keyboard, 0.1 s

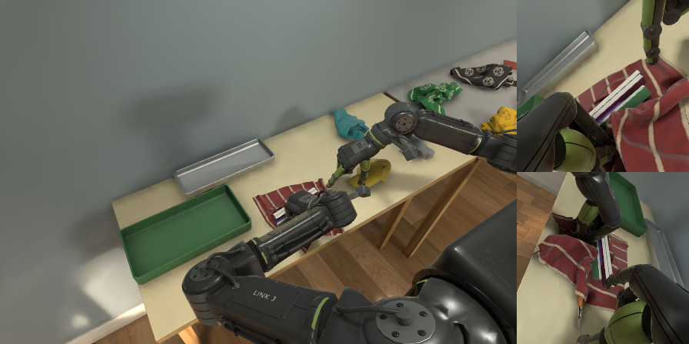R 246 676 582, 1 100 -1, -98 1 -18, 45, tips 23 14 127, 19 106 124, 6 41 71, -10 38 62, -22 38 57. L 109 720 482, -2 100 4, 50 4 -86, 0, tips 15 -40 124, 17 -50 125, 6 -44 67, -10 -42 59, -22 -40 54. Base. Camera 1515, -2 74 68, 100 2 0

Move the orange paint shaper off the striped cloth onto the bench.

R> z23 index -1 0 1 little 0 0 1
